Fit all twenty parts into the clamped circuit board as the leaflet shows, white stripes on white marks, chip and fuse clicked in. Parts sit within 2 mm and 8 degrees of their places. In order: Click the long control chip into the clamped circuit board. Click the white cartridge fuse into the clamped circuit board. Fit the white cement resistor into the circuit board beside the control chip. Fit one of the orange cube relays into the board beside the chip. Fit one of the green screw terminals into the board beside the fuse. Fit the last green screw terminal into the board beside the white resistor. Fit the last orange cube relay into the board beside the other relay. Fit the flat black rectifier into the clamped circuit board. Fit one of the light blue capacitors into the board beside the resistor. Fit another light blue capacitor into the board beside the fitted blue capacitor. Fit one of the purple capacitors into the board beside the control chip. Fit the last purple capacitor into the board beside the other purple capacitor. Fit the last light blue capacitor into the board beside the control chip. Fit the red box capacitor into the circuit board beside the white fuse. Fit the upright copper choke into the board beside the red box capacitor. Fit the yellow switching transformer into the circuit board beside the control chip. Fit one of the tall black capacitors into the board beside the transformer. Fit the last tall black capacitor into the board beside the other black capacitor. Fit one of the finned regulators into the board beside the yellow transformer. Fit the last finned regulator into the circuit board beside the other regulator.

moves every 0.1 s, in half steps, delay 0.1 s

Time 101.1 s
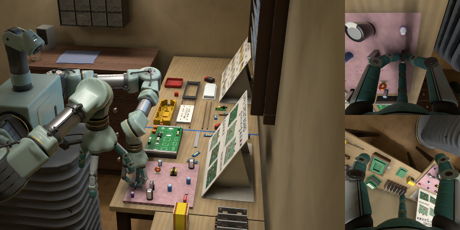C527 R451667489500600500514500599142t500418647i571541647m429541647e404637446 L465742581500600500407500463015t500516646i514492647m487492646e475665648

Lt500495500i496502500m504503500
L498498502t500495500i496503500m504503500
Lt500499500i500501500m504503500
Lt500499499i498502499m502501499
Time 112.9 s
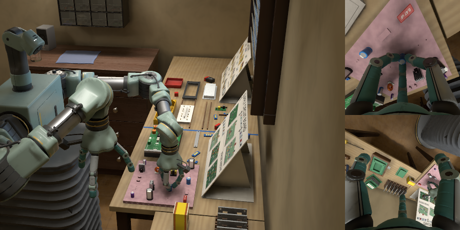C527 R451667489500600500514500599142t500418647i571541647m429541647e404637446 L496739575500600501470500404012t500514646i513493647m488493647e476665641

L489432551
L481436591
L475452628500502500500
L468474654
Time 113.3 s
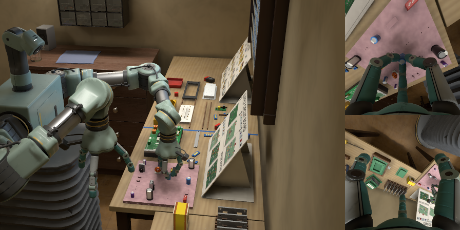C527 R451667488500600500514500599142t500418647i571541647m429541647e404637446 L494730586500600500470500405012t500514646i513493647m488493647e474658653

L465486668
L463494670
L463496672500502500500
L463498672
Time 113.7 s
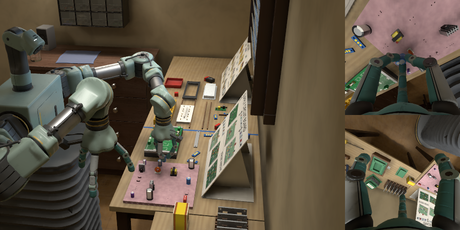C527 R451667489500600500514500599142t500418647i571541647m429541647e404637445 L489728614500600500469500405012t500514646i513493647m488493647e464656678

L465498670
L465500666
L468504654
L473514624
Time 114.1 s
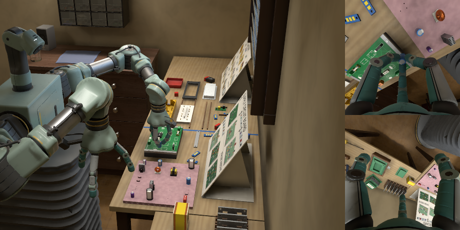C527 R451667489500600500514500599142t500418647i571541647m429541647e404637445 L484729641501600500469500405012t500514646i513493647m488493647e447656700

L481524587
L489526549502502502500
L495522522
hold
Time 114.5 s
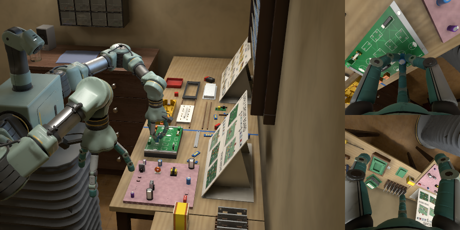C527 R451667489500600500514500599142t500418647i571541647m429541647e404637446 L482732652500600500468500405012t500514646i513493647m488493647e440658706

hold
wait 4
L498498498
hold
hold
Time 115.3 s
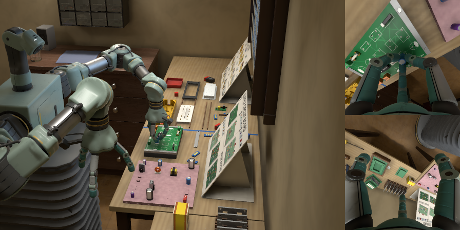C527 R451667489500600500514500599142t500418647i571541647m429541647e404637446 L482734652500600500468500405012t500514646i513493647m488493647e440659706

hold
L498498498498504498500
L496498498496506496500
L496500498t500494497i494505496m506504497
L496502500
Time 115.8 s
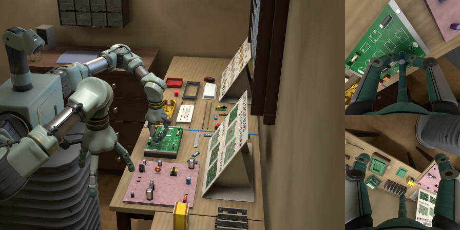C527 R451667489500600500514500599142t500418647i571541647m429541647e404637446 L482734652501600499466499406012t500514646i513493647m488493647e440659707

L498504500500502498500
L498504500
L498506500
L498506500
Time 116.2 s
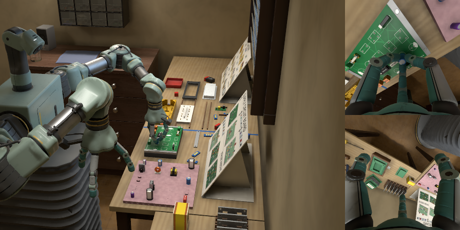C527 R451667489500600500514500599142t500418647i571541647m429541647e404637446 L482735652502600499465499406012t500514646i513493646m488494647e439660707

hold
hold
hold
L498498502
L498494502
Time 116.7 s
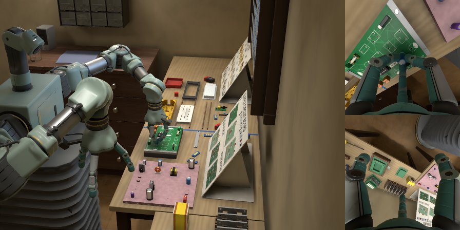C527 R451667489500600500514500599142t500418647i571541647m429541647e404637446 L482735652502600499465500406012t500514646i513493646m488494647e439660707

L498492500
L498490500
L498490500
hold
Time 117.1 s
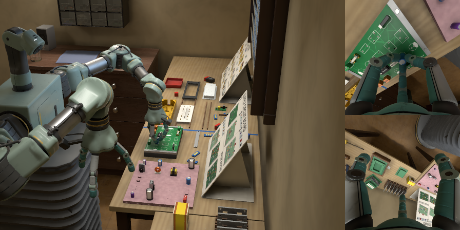C527 R451667489500600500514500599142t500418647i571541647m429541647e404637446 L482734652502600499465500406012t500514646i513493646m488494647e439660707

hold
hold
hold
L498498500502500502500
L498498500504502502500
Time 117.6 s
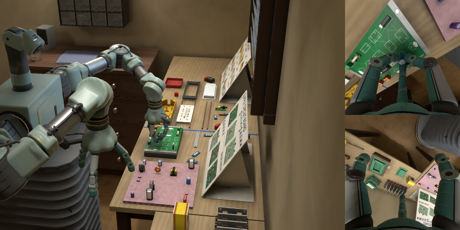C527 R451667489500600500514500599142t500418647i571541647m429541647e404637446 L482734652502600499465500406012t500514646i513493646m488494647e439659707

L498500500
L498502500
L498504500
L498504500
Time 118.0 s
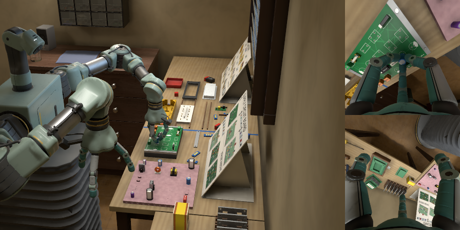C527 R451667489500600500514500599142t500418647i571541647m429541647e404637446 L482734652501600501464501407012t500514646i513493646m488494647e440659706

L498506500i494503498
L498506500
hold
hold
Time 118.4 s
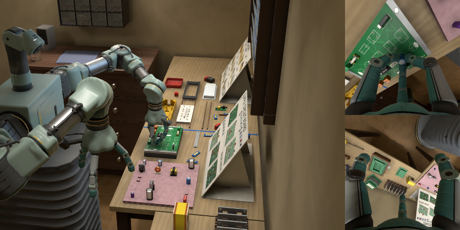C527 R451667489500600500514500599142t500418647i571541647m429541647e404637446 L482735652501600501464501407012t500514646i513493647m488494647e440660706

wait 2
L498500500
L498502500t500496498i495503497m505503497
L498502500502502500500t500499499i498501499m502501499
Lt500501500i501500500m499500500
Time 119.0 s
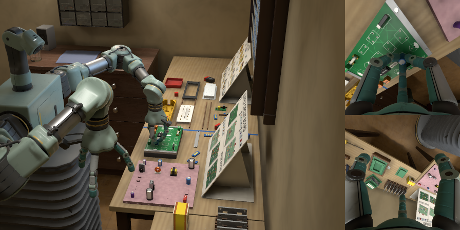C527 R451667489500600500514500599142t500418647i571541647m429541647e404637446 L482736652501600501464501407013t500514646i513493646m487493647e440660706

Lt500502500i502499500m498499500
L498498500500500500500t500502500i502499500
Li502499500
Lm498499500
Lm499499500
Lm499499500
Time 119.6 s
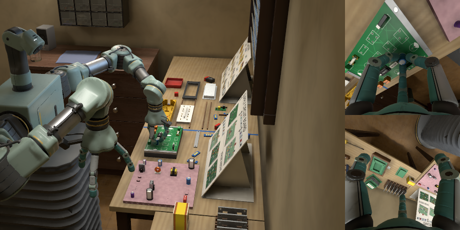C527 R451667489500600500514500599142t500418647i571541647m429541647e404637446 L482736652501600501464501407019t500518646i516491647m484492647e440660706

hold
Lt500501500
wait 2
L498490500
L498480500
L498464498
L500456492t500502500i501499500m499499500
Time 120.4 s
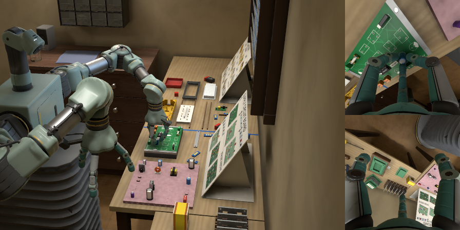C527 R451667489500600500514500599142t500418647i571541647m429541647e404637446 L482734652501600501464501407020t500518646i516491647m484492647e440659706

L502462468500504500500
L507476438500508500500i501499500
L512490395498512500500m499499500
L517502365498514500500
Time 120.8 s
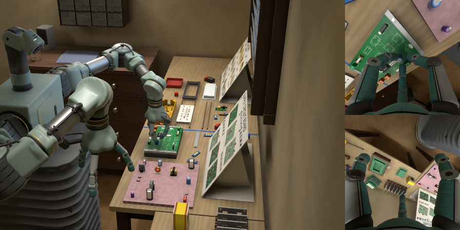C527 R451667489500600500514500599142t500418647i571541647m429541647e404637446 L482730646501600501461501408022t500520646i517491647m483491647e442657704

L518516353498514502500
L516528361498514502500
L510530395498512500500
L506524432
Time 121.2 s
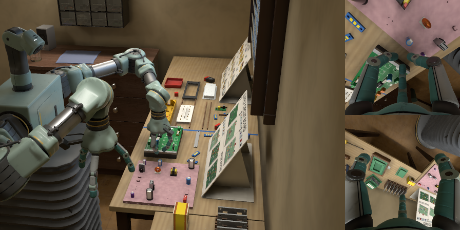C527 R452667489500600500514500599142t500418647i571541647m429541647e404637446 L486733624500600501454500411023t500520646i517490647m483490647e457658689

L500514466
hold
hold
hold
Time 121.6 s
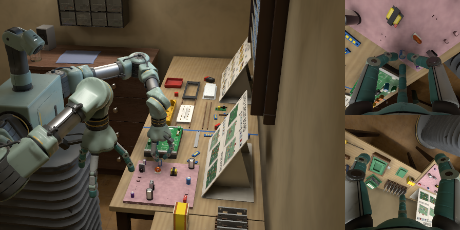C527 R451667489500600500514500599142t500418647i571541647m429541647e404637446 L486735617500600500452500412023t500520646i517490647m483490647e462660682

hold
hold
hold
L498498504
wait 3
